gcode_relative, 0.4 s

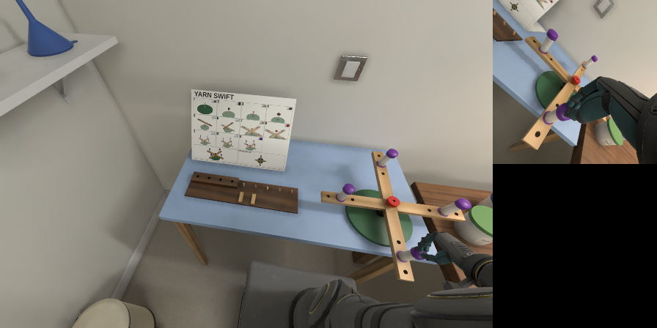R 242 -243 160, 13 0 -99, 99 0 13, 3, tips 12 31 105, 18 45 105, 3 47 105. Base. Camera 13 173 683, 64 11 -76, 17 -99 0

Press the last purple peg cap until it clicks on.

G91 G1 X5.2 Y-0.2 Z38.3 A0.1 B3.7 C0.2 S2.8
M100 (thumb) 0.1 1.0 -0.1
M100 (index) 0.1 1.0 0.1
